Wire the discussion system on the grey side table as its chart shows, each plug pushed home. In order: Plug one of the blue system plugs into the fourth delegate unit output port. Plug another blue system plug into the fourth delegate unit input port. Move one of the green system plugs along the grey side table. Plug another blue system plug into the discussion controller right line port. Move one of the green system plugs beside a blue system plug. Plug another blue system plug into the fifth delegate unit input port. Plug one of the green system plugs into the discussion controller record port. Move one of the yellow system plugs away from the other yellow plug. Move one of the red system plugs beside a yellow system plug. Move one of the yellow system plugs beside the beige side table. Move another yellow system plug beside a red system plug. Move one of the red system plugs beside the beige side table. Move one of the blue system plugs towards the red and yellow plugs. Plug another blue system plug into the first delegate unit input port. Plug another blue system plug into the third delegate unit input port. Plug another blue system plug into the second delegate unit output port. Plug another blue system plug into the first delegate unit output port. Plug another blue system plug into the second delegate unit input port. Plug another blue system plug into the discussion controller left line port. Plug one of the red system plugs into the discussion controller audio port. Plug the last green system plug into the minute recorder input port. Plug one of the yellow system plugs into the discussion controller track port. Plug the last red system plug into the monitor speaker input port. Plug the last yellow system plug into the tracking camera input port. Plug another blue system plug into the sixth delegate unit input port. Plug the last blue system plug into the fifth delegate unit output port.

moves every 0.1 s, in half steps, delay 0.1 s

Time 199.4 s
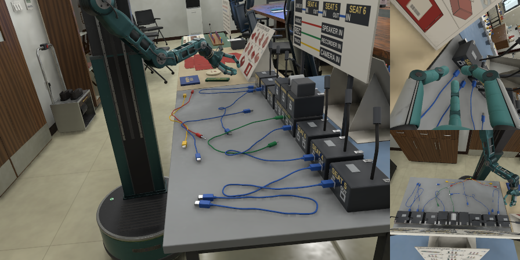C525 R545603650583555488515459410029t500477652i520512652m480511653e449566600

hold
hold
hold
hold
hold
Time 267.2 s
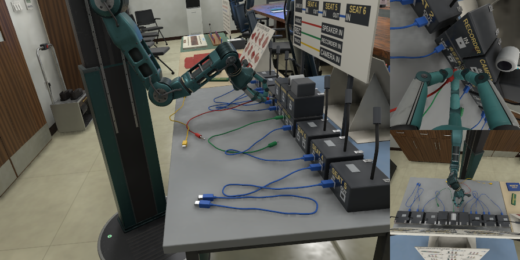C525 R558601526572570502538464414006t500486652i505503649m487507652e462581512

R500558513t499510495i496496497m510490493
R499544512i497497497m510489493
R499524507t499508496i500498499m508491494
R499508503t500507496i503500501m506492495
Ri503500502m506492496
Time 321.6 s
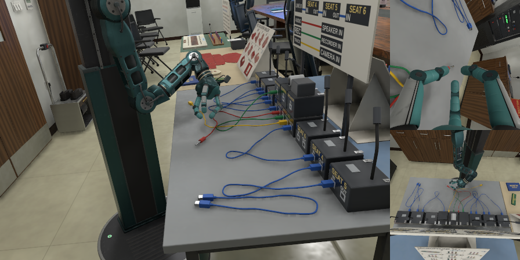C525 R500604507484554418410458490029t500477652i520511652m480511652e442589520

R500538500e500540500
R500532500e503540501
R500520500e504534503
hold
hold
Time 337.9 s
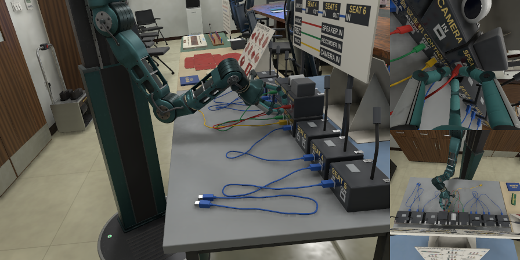C525 R565598496584554502530457414023t500480653i517510653m483510652e468592500

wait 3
R497482499t500497500i503502500m497502500
R492466502
R483458511502498499500m498501500
R473460526502496499500
R458476549503490496500
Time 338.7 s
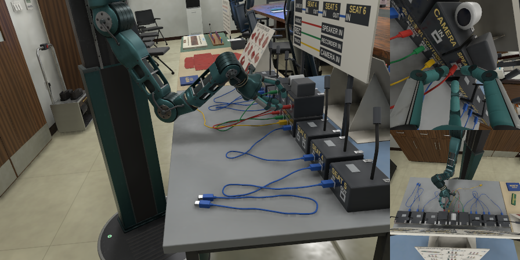C525 R563592497584554503530458414029t500477653i520511653m480512652e470591500

R447498568503484494500
R443510577505480493500
R445516581504480495500
R448518581504478498500
R450518582502476499500
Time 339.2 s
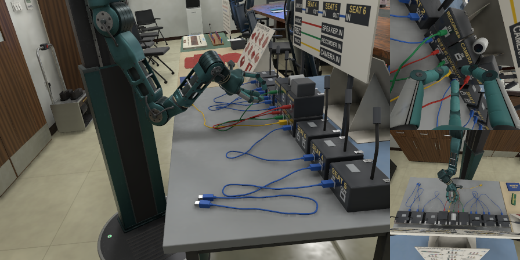C525 R550591515585550516540459418030t500477653i520512653m480512652e459597506

R458520585500474500500
R468524586501472502500
R476526589499472503500
R485530592498470505500
R494530593497470504500
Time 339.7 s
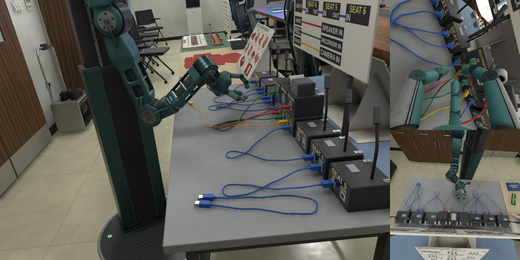C525 R539597540578551536559459430030t500477653i520512653m480512652e451599512

R502530589496470502500
R504528581496474502500
R507524573496478502500
R506520560498480501500
R504514543498486501500
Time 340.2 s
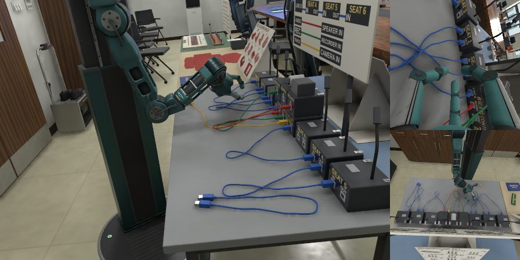C525 R539605564566554553575459449030t500477653i520512653m480512652e456598517

R500508522501492502500
R499502507
R500500500500500500500
hold
hold
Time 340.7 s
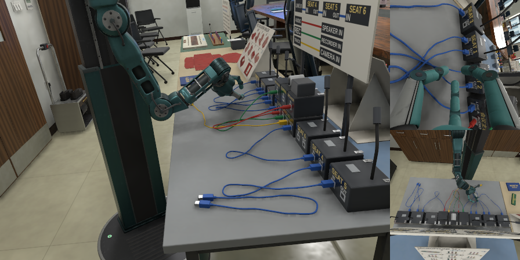C525 R539607570561554557579459454030t500477653i520512653m480512652e459597518

hold
R499494498e500494500
R499482498e500482500
R500468500e500468500
R500458500e503460501
R500448500e504458500
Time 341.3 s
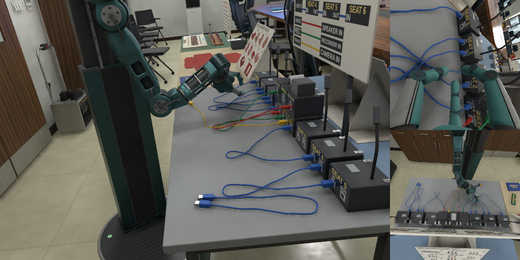C525 R539602570561554557579459454030t500477653i520512653m480512652e459593518

R500452500e503458501
R500456500e500458500
R500460500e500458500
R500460500e500460500
R500460500e500460500
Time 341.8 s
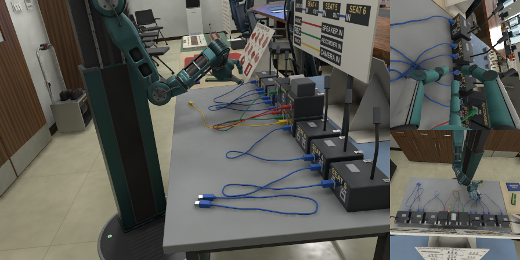C525 R539589570561554557579459454030t500477653i520512653m480512652e459581519

R500460500e500460500
R500460500e500460500
R500460500e500460500
R500460500e500460500
R500460500e500460500
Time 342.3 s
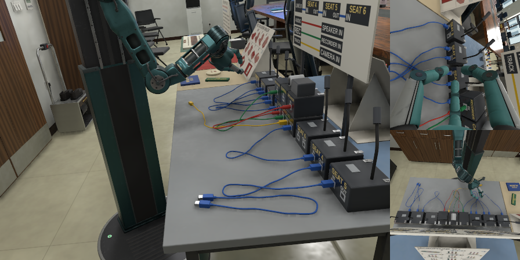C525 R539578570561554557579459454030t500477653i520512653m480512652e459570519

R500462500e500460500
R500468500e497462499
R499478498e493466499
hold
hold
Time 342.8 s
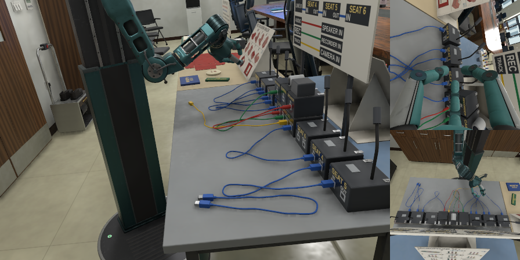C525 R539570570561554557579459454030t500477653i520512653m480512652e459560518

hold
hold
hold
B501500499
B507500490
B518500473
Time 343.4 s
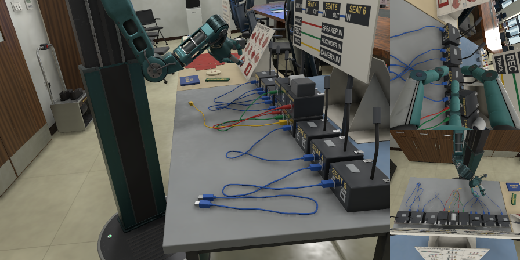C525 R539570570561554557579459454030t500477653i520512653m480512652e459559518

B529499455
B536498443
R503500489 B539498440
B537498445
B530499454
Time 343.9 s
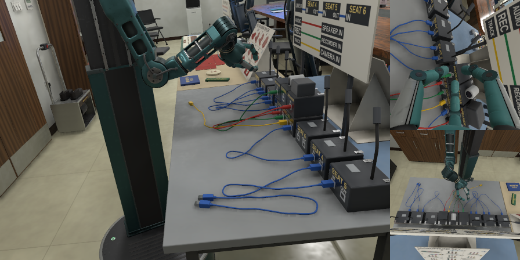C525 R551570535570554546570459442030t500477653i520512653m480512652e462559498

B519499470
B508500489
R498500510 B503500506
R500500509 B505500519
B509500530
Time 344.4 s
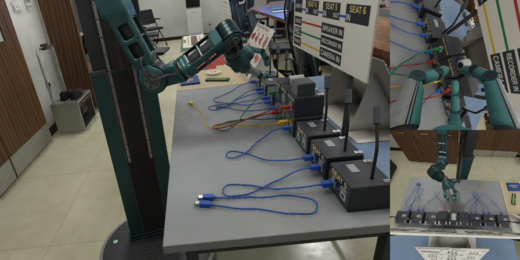C525 R554570515574554540565459436030t500477653i520512653m480512652e463559486

B513500541
R502500495 B516500550
B519501559
R499500503 B522501566
B524501570
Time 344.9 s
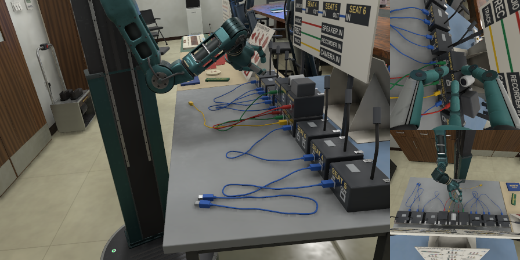C525 R554570528567554551574459447030t500477653i520512653m480512652e469559485

R500500500 B524501574
B525502579
B526502580
R501500502 B526502577
B524502573
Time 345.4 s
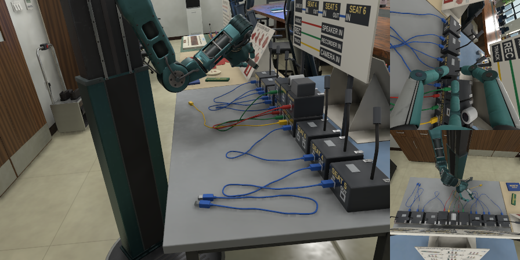C525 R548570549549554568586459470030t500477653i520512653m480512652e479559483

B522502569
B521501562
B518501553
B515501545
B512501535
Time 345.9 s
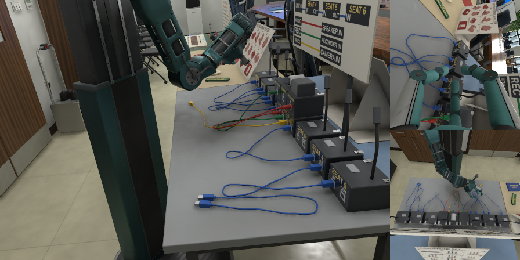C525 R539570566531554578591459492030t500477653i520512653m480512652e488559485

R500500500 B508500523
B504500512
R499498498
R499498498
hold
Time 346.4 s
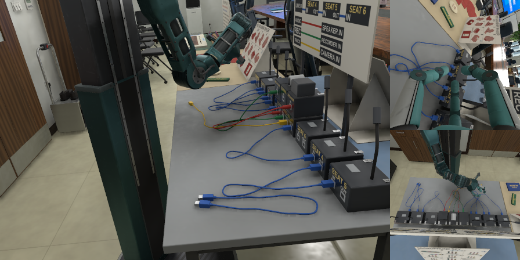C525 R535570571525554580591459500030t500477653i520512653m480512652e491559486

hold
hold
R486516503500492500500
R468532508500484500500
R453544513500478500500
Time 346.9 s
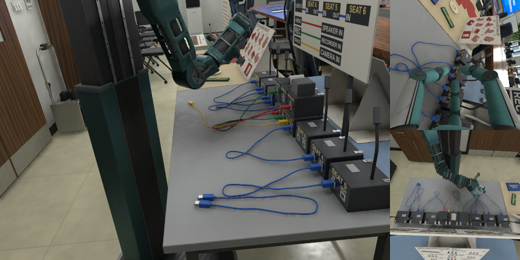C525 R534571571523554581591459502030t500477653i520512653m480512652e491559486

R445554515500474500500
R437564517500472500500
R432566517500468500500
R432568517500468500500
R431568518500468500500
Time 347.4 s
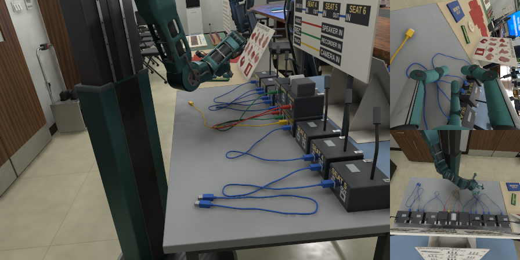C525 R517587575502554584588459525030t500477653i520512653m480512652e486561485

R430568516500466500500
R430566516499468498500
R435560514499470498500
R443552512500474500500
R455544510500478500500
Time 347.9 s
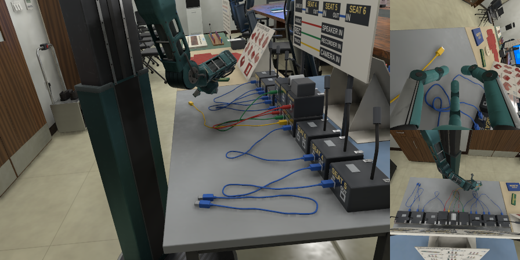C525 R498605580477554581576458549030t500477653i520512653m480512652e485560489

R466532509499484498500
R481518503497492499500
hold
hold
R500498500
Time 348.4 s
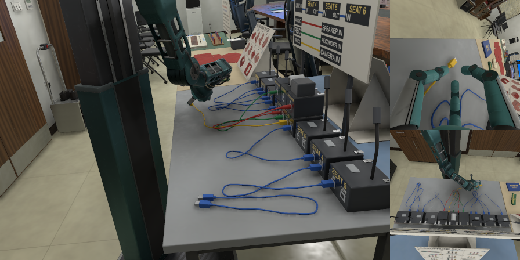C525 R490613581468555577569458559030t500477653i520512653m480512652e486559493

hold
hold
R494500514497500499500
R487502527495500498500
R483506536494500497500
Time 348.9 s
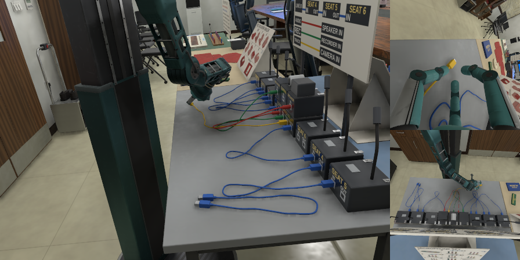C525 R489612583468556577569459559030t500477653i520512653m480512652e486558494

R481510537492500497500
R484516533489500497500
R489520526491500496500
R493520517
R494520510
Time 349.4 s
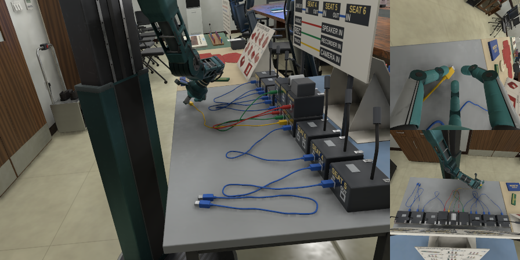C525 R485617592470562572568461562030t500477653i520512653m480512652e487555503

R496518505
R499514503t500503500i497498500m502499500
R501508502t500506500i495497500m507496500
R500506500m509495500
Rt500505500i495497500m505497500
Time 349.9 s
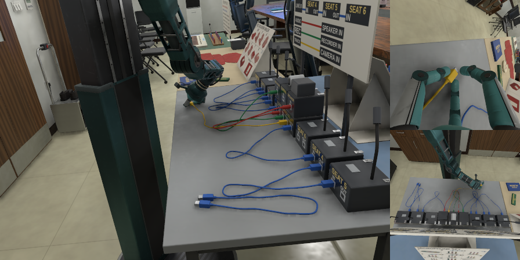C525 R484621593470562572568461562021t500481653i517510653m484509653e488553507

Rt500501500m501499500
Rt500511494i486492492m514492491
R500504500t500521488i475486482m527485481
R500502500t500523486i476486480m529483478
Rt500516492i492495494m521488486
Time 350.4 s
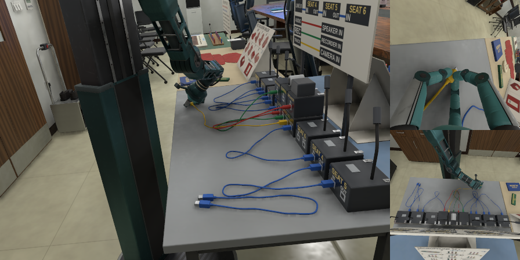C525 R484621593470562572568461562006t500485652i503502646m487508652e488553507

Rt500517490m523487484
Rt500520489i490494494m526484481
Rt500523486i487493491m529483477
Rt500527483i483490487m533480472
R501498497498504501500m533480472
R501496493498510501500i484491487m533480472
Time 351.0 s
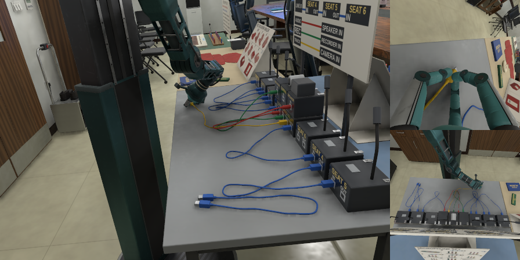C525 R484621593470562572568461562004t500485651i501501645m487507652e488553507

R499492489500516500500i485491488m533480472
R500486487500520500500m533480471
R502482486500524500500t500522487i491495494m527482478
R500482482500528500500t500519489i494497497m524484482
R500480478502532499500m524484482
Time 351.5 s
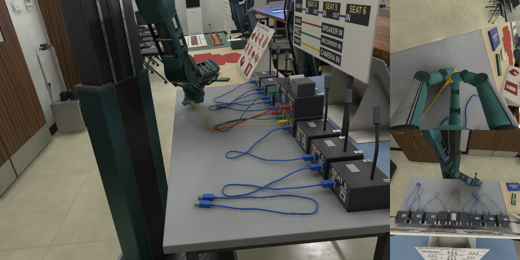C525 R485618590484563576578462549004t500485651i501500645m487507652e483558497

R502478474503536501500m524483482
R504478469501538502500m524483482
R503478467500536500500m524483482
R505478466500536500500t499520489i495497497m524483481
R506478463500538500500t499520489m524483481
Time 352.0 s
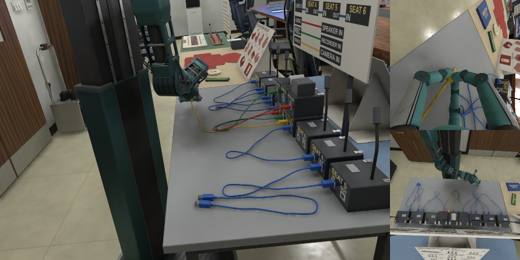C525 R486612581510563577590462520004t500485652i501501645m487508652e475563480

R507478458500538500500t499520489m524482481
R508478455502536499500m524482481
R509480452502536499500t499520489m524482482
R510480450500536500500t499520489i496497498m523482481
R513478446500536500500t499520489m523482481
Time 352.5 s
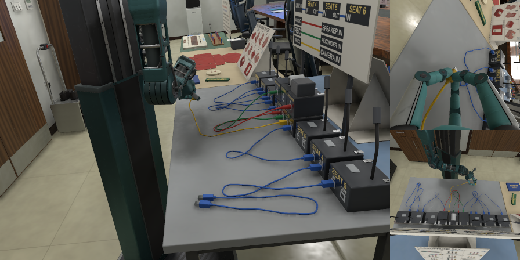C525 R489606569536563569591462487004t500485652i501501645m487508652e470563464

R514478445500538500500t499520489m523481481
R518478443500538500500t499520488m523481481
R520478440500538500500t499520489i496498499m523481481
R524478438500538500500t499520489i497498499m523481481
R526476437500538500500t499521487i495497497m525480479
